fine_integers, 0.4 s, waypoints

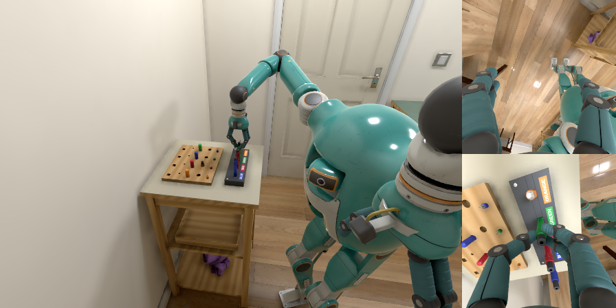R 297 -387 958, 0 1 -100, -81 59 0, 6, tips 0 -11 145, 12 11 146, -12 12 146. L 317 371 1203, 0 0 -100, 0 -100 0, 126, tips 0 75 145, 12 -74 147, -12 -74 147. Base. Camera 562 499 1525, -21 -81 -55, -97 26 -1
29737,-38704,95784,-14149,28004,78,585,0,-1111,14515,1152,1127,14639,-1151,1241,14629,31745,37077,120282,31406,0,5,12610,0,7514,14544,1151,-7403,14656,-1152,-7403,14656,0,0,0

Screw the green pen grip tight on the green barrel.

29503,-38932,95712,-271,31356,44,0,0,-307,14193,1151,531,14467,-1151,596,14409,31754,37073,120276,31401,4,2,12610,0,7514,14545,1152,-7403,14656,-1151,-7403,14656,-11,-12,0
